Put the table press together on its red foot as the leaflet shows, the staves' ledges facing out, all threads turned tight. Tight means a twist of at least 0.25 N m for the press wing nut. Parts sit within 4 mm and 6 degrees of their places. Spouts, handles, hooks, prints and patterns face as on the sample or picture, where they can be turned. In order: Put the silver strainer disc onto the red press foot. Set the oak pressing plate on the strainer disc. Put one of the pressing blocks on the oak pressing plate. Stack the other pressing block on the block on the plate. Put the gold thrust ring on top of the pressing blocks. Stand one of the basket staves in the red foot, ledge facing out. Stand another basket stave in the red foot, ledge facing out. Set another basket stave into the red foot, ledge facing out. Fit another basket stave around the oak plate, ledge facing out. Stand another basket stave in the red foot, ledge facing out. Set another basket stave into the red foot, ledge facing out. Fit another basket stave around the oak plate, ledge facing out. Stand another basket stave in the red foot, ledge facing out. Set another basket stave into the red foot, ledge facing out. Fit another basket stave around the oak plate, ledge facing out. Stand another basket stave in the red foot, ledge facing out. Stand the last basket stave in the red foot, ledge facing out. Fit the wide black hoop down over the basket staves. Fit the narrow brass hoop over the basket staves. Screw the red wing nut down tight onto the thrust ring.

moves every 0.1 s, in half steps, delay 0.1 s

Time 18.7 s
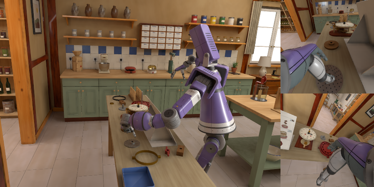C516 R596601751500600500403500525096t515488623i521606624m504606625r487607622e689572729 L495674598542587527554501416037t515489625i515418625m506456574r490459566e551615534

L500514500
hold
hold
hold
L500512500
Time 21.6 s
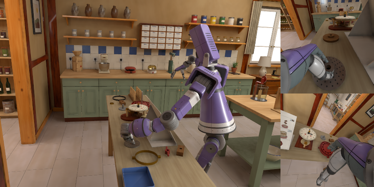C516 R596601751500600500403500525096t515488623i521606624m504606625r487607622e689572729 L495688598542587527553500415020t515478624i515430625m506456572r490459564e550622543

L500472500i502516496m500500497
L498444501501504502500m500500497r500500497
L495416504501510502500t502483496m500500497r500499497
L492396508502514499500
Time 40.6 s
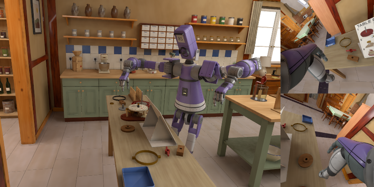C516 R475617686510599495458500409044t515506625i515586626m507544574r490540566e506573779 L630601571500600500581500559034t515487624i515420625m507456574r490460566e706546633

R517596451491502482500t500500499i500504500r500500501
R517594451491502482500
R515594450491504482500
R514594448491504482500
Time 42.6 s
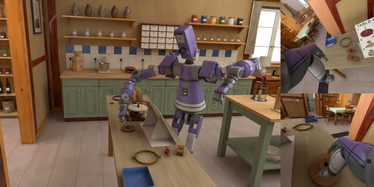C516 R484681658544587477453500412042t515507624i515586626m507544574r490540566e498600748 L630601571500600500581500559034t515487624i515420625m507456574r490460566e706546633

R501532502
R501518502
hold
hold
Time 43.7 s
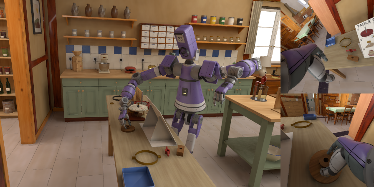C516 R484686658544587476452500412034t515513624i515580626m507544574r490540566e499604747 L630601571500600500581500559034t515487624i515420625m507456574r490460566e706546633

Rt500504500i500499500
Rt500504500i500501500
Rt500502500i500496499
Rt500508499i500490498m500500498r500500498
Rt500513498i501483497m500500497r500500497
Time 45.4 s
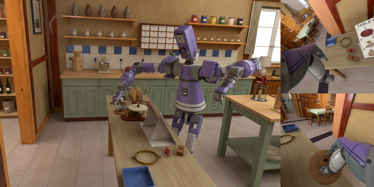C516 R466652670533587463426499432027t515518624i515575625m507545564r490542556e498582764 L630601571500600500581500559034t515487624i515420625m507456574r490460566e706546633

R445414503500536500500
R449430498502530499500
R459448495500524500500
R477472494500514500500
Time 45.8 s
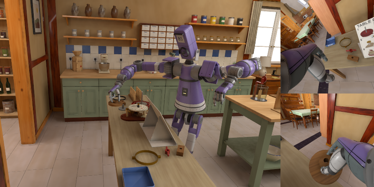C516 R455635670524587457413500451027t515518624i515575625m507545563r490542556e500577768 L630601571500600500581500559034t515487624i515420625m507456574r490460566e706545633

hold
R498496499500502500500
hold
R500500500
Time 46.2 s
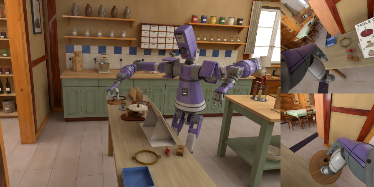C516 R453633670522587455410500456027t515518624i515575625m507545563r490542556e499577767 L630601571500600500581500559034t515487624i515420625m507456574r490460566e706546633

B499501497
B494505489
B488510477
B482516464
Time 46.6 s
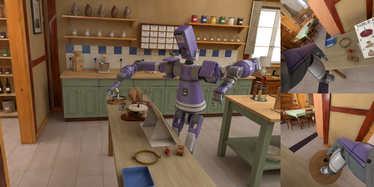C516 R453634673521587455410500457027t515518624i515575625m507545563r490542556e501577769 L628601571500600500582500557034t515487624i515420625m507456574r490460566e706545632

B477522452
Rt500516497m500500499r500501500 B473527443
B469531434
B466534427
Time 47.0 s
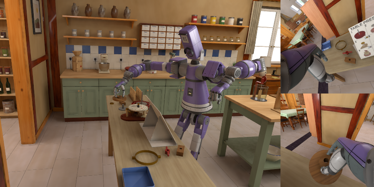C516 R464633698514587452404500471027t515518624i515575625m507545563r490543556e522577783 L623601571500600500590500544034t515487624i515420625m507456574r490460566e708545621

B464536422
B463537421
B463537421
B464537422
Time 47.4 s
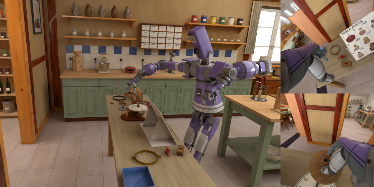C516 R488633732503587450400500493027t515518624i515575625m507545563r490543556e562577802 L614601573500600500597500523034t515487624i515420625m507456574r490460566e707545603

B466535426
B468531433
B471528440
B476523449
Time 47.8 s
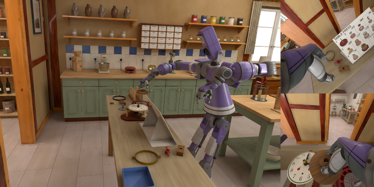C516 R516633758493587451401500514027t515518624i515575625m507545563r490543556e605577811 L606601576500600500600500502034t515487624i515420625m507456574r490460566e703545586

B481518459
B487513471
B492507484
hold
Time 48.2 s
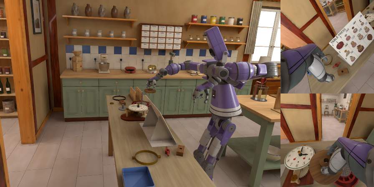C516 R533633769487587452403500525027t515518624i515575625m507545563r490543556e630577812 L602601579500600500600500491034t515487624i515420625m507456574r490460566e699545576

hold
hold
hold
hold
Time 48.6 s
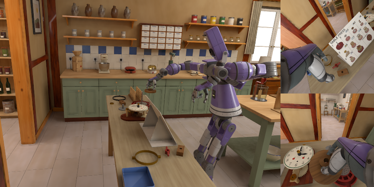C516 R532633770487587452403500525027t515518624i515575625m507545563r490543556e632577813 L601601579500600500600500491034t515487624i515420625m507456574r490460566e699546575

hold
hold
hold
R493498512500506500500
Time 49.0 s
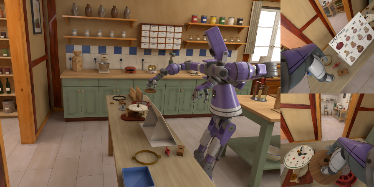C516 R533633770487587452403500525027t515518624i515575625m507545563r490543556e632577812 L601601579500600500600500491034t515487624i515420625m507456574r490460566e699545575

R489498526500514500500
R479500543500522500500
R472502556500530500500
R466502564500536500500
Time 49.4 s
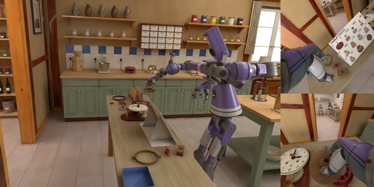C516 R529633776482587454407500537027t515518624i515575625m507545563r490543556e631577812 L602601579500600500600500491034t515487624i515420625m507456574r490460566e699545575

R462504565500538500500
R458504564500538500500
R455502561500538500500
R456502552500536500500
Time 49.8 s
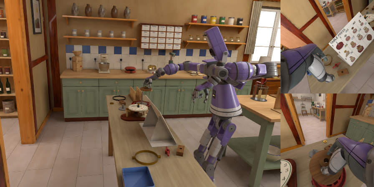C516 R521634790470587460420501560027t515518624i515575625m507545563r490543556e628578811 L602601579500600500600500491034t515487624i515420625m507456574r490460566e699545575

R460508542501534502500
R475520524502524501500
R490530509502512499500
R498520501
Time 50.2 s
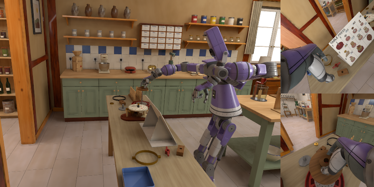C516 R514637797463587467434500575027t515518624i515575625m507545563r490543556e622580807 L601601579500600500600500491034t515487624i515420625m507456574r490460566e699545575

R500508500
hold
hold
R499508498498500501500
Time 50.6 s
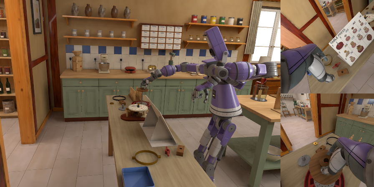C516 R514639798462587467434500575027t515518624i515575625m507545563r490543556e621581806 L602601579500600500600500491034t515487624i515420625m507456574r490460566e699545575

R498518499
R498526499
R500528500e495502495
R502542499
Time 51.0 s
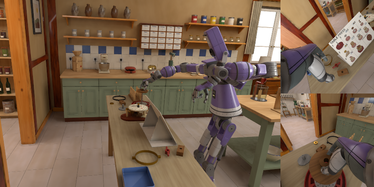C516 R513643797462586466434501575027t515518624i515575625m507545563r490543556e620582806 L601601579500600500600500491034t515487624i515420625m507456574r490460566e699545575

R500556500499500502500
R500578500
R500586500
R499586498
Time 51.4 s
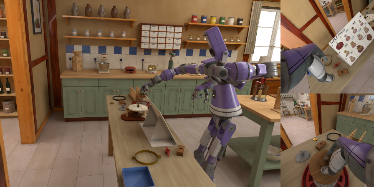C516 R513656797462586466434501575027t515518624i515575625m507545563r490543556e618586803 L602601579500600500600500491034t515487624i515420625m507456574r490460566e699546575

R500578500
R500556500
R502536499
R502518501
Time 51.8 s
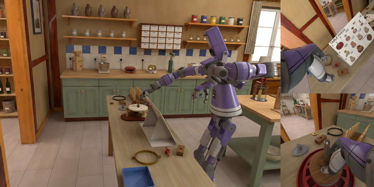C516 R513671797462586466434501575027t514518624i515575625m507545563r490543556e614594798 L601601579500600500600500491034t515487624i515420625m507456574r490460566e699545575

hold
R500502500
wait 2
Lt500503500i501496500m499500504
Lt500510501i503488501m499495523
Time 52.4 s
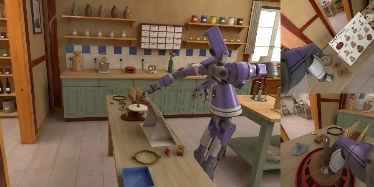C516 R513672797461586466434500575027t515518624i515575625m507545563r490543556e614595798 L602601579500600500600500491034t515487624i515420625m507456574r490460566e699546575

Lt500519500i505483501m498472544
Lt500522499i506479499m499448545
Lt500516498i506486498m499449528
Lm502464508
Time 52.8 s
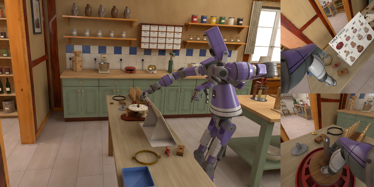C516 R513672797461586466434501575027t515518624i515575625m507545563r490543556e614595798 L602601579500600500600500491071t515504625i520401626m503434617r490460566e699546575

Lm502481500
hold
Rt501512498i501489498 L498502499t500498501i500505501m501505500
Rt500504500i500496500 L491514496502502499500t500492501i500511501m500513500
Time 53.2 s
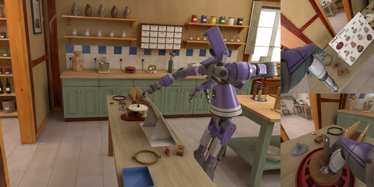C516 R513672797461586466434500575027t515518624i515575625m507545563r490543556e614595798 L602601579500600500600500491096t515512623i524394624m506395625r490460566e699546575

Rt500499500i500501500 L479532493504504499500t500489501i500514501
Rt500499500i500501500 L472562489506506500500t500487501i500512500m500512500
Rt500498500i500502500 L470586490508506500500i500511499m500505500
Rt500498500i500502500 L469602492508506500500t500495499i500504500m500505500
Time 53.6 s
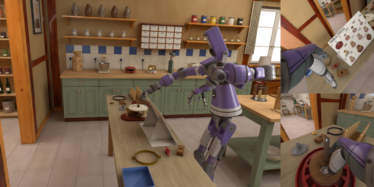C516 R513672797461586466434500575029t515516624i515576625m507545563r490543556e614595798 L598607578500600503599500488078t515502625i523409626m506409625r490460566e695551572

Rt499494500i500506500m500499502r500499502 L467608495508506500500t500497498i500504500m500504500
Rt499492500i500508500m500499506r500499505 L467608495506508500500t500500499m500501500
R501500502t499491500i500509500r500499505e496492501 L467610495506508500500t500497500i500505500m500503500r500500499
R506486507i500507500m500500506r500499505 L465608495508508500500i500501500r500499500
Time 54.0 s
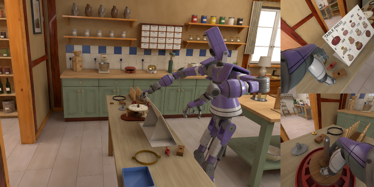C516 R513672797461586466434500575035t515512624i515581625m507544565r490543557e614595798 L591630577501600509599500483066t515495624i523415625m506414625r490460566e687570568

R512470511t499495500m500500506r500499505 L464606498508508498500t500497500i500501500m500501500r500499500
R518454518t500501500i500499500r500499504 L462604498508510498500t500491500i500503500m500504500r500500499
R524448520500498500500t500503500i500497500m500500504r500499504 L465608500508510498500t499500500i500499500m501500500r500501500
R528444519503488495500r500499502 L469606500508508498500t500499500
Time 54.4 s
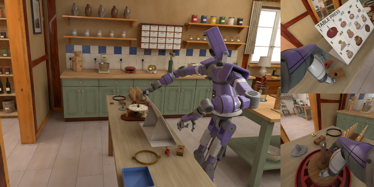C516 R516666799461586466434500575045t515506624i515588625m507544572r490541564e617591802 L584652576504599515597500477060t515492624i523417625m506416625r490459566e678595570

R533438514506478492500 L475602501506506498500m500498500r500500501
R537432506510470491500 L485580500504504499500
R539428497512466490500 L494554500500502500500
R540428487512464490500 L498526501
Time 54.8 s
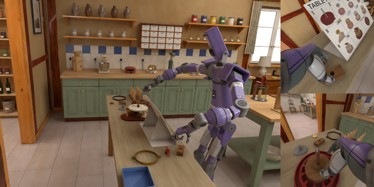C516 R523654802470589465425500566040t515509624i515585625m507544574r490540566e625582809 L579673576506598520596500472060t515491624i523416625m506416625r490460566e667610577

R540428478512464490500 L500510500
R540430472512464492500
R541430468512464492500 L500500500500500500500
R544432465513464494500
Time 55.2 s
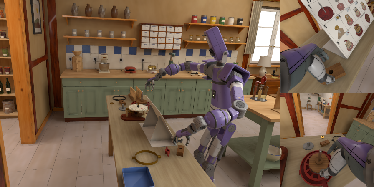C516 R531639798484593468411500545040t515509624i515585625m507544574r490540566e634577813 L579676576506598520596500472060t515491624i523416625m506416625r490460566e666612579

R545432462515464494500
R545436462515464496500
R547438462513464496500
R549440461513464496500
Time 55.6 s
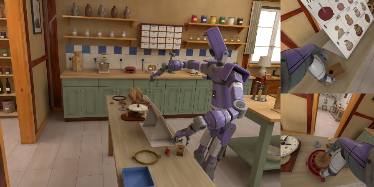C516 R541625791495597475402500521040t515509624i515585625m507544574r490540566e641574816 L579676577506598520596500472060t515491624i523416625m506416625r490460566e666612579

R550444465514466498500
R553446466515466500500
R551448469513466501500
R553452473513464501500
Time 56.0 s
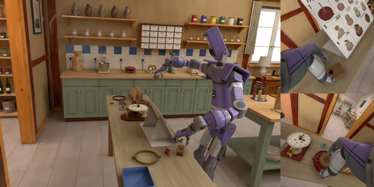C516 R553613784500599485400500496040t515509624i515585625m507544574r490540566e647573817 L579676577506598520596500472060t515491624i523416625m506416625r490460566e666612579

R549456476513464503500
R546462479513466503500
R539468483511470503500
R526480490509476502500
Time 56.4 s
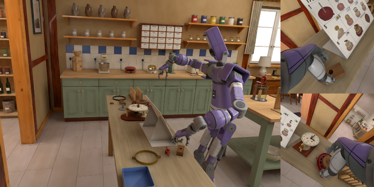C516 R563604779501600495404500471040t515509624i515585625m507544574r490540566e651573818 L579676577506598520596500472060t515491624i523416625m506416625r490460566e666612579

R513490496507484502500
R504496499502490501500
R499498498500496500500
hold
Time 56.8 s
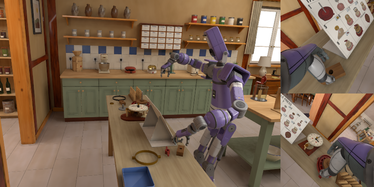C516 R567601777499600500409500458040t515509624i515585625m507544574r490540566e653572818 L579676577506598520596500472060t515491624i523416625m506416625r490460566e666612579

R500502500
L499502498
L501512498
L501524498
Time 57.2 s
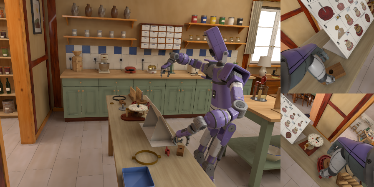C516 R567601777500600500409500458040t515509624i515585625m507544574r490540566e653572818 L579676576506598520596500472060t515491624i523416625m506416625r490460566e666612579

L503538497
L501542498
L502542499
L500532500
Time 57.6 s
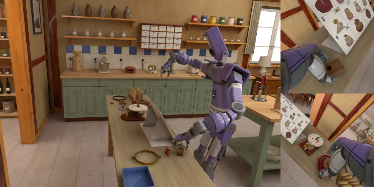C516 R567601777500600500409500458040t515509624i515585625m507544574r490540566e653572818 L579684576506598520596500472060t515491624i523416625m506416625r490460566e664615581

L500518500
hold
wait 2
Lt500495500i500505500m500505500
hold
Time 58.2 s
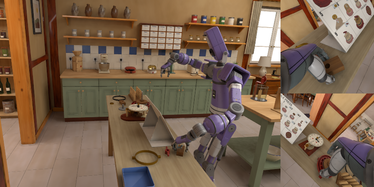C516 R567601777500600500409500458040t515509624i515585625m507544574r490540566e653572818 L579687576506598520596500472060t515491624i523416625m506416625r490460566e663617583

Lt500495500i500505500m500505500
Lt500496500i500505500m500505500
Lt500496500i500505500m500505500
Lt500496500i500505500m500505500
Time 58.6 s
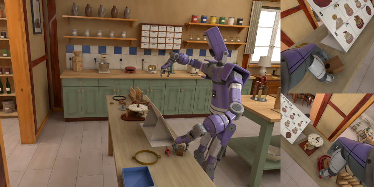C516 R567601777500600500409500458040t515509624i515585625m507544574r490540566e653572818 L579687576506598520596500472048t515485624i523423625m506422625r490460566e663617583

Lt500496500i500505500m500505500
Lt500496500i500505500m500505500
Lt500499500i500501500m500501500
Lt500493499i500502499m500502499r500500499
Lt500487498i500504499m500504499r500500497
Lt501484497i499506499m500506498
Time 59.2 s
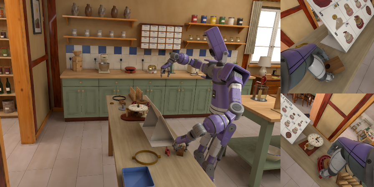C516 R567601777500600500409500458040t515509624i515585625m507544574r490540566e653572818 L579687576506598520596500472041t515482625i524427625m506426625r490460566e663617583

L500492500t501486497r500500497
L501474502t501485498i499509499m500508498r500500497
L502450508
L504426522r500500497e533458470
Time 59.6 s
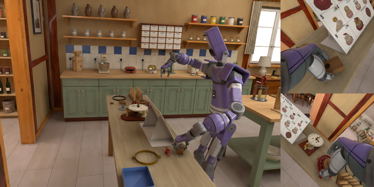C516 R567601777500600500409500458040t515509624i515585625m507544574r490540566e653572818 L579684576506598520596500472039t515481624i523427626m506426625r490460562e664616582

Re498506501 L506414538e536450467
L504408551t501485497r500499497e535448469
L503412562
R500500500 L502412566502498499500
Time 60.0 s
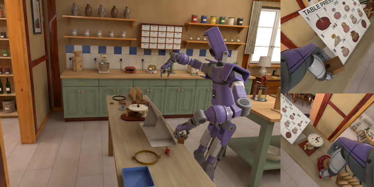C516 R567601777500600500409500458040t515509624i515585625m507544574r490540566e653573818 L580666584506598519596500472039t515481625i524427626m506427625r490459559e671607575

L501410568r500499498
L498412567
L495414564
L495416557502498499500t502485497r500499499
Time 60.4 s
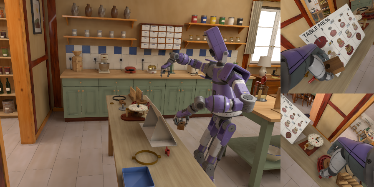C516 R567601777500600500409500458040t515509624i515585625m507544574r490540566e653573818 L580648599506598520596500473039t515481625i524427626m506427625r490458557e674598572

L497426549
L497446534500498500500
L498466521
hold
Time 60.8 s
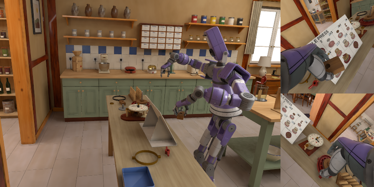C516 R567601777500600500409500458040t515509624i515585625m507544574r490540566e653573818 L580634608505598520597500474039t516481625i524427626m506427625r490457556e671596571

hold
hold
hold
B500498501
B501495502
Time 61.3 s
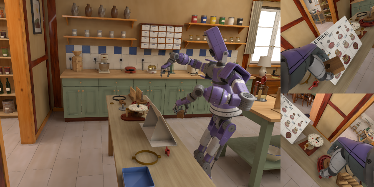C516 R567601777500600500409500458040t515509624i515585625m507544574r490540566e653573818 L579633608505598520597500474039t516481625i524427626m506427625r490457556e671596571

B501492503
B502490504
B502487505
B502485505
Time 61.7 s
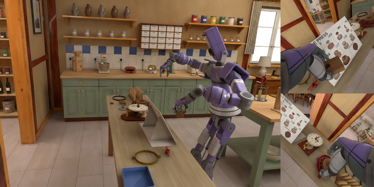C516 R565601780500600500410500457040t515509624i515585625m507544574r490540566e651573821 L579633611505598520597500475039t516481625i524427626m506427625r490457556e671596574

B503483506
B503480507
B503478508
B504476509
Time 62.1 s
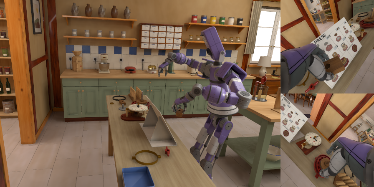C516 R561601785500600500410500456040t515509624i515585625m507544574r490540566e646573827 L578633616505598520597500477039t516481625i524427626m506427625r490457556e671596580

B504474510
B505472511
B505470511
B505468512
